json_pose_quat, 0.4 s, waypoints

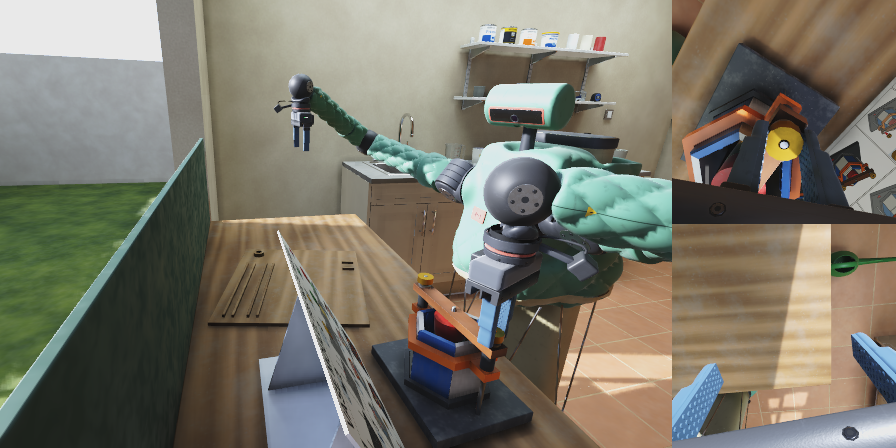R 569 -557 1175, 0 0 -100, 0 -100 0, 110. L 598 459 1032, 0 0 -100, 96 27 0, 27. Camera 991 786 1344, -37 -87 -32, -92 38 3
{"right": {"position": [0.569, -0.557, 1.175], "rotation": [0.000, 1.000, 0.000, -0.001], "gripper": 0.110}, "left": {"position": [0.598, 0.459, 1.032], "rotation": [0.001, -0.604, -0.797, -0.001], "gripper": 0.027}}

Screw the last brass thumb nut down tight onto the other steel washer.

{"right": {"position": [0.568, -0.557, 1.175]}, "left": {"rotation": [0.001, -0.748, -0.663, -0.001], "gripper": 0.000}}
